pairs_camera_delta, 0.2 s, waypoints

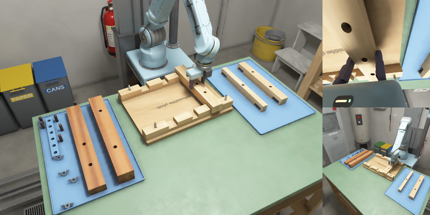R 183 -112 1190, -1 72 69, 88 -32 34, 50. Base. Camera 821, 0 -72 -69

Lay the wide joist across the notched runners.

position x=+0 y=+3 z=+3 rotation rx=-0.1 ry=+0.0 rz=+0.1 grip=-10
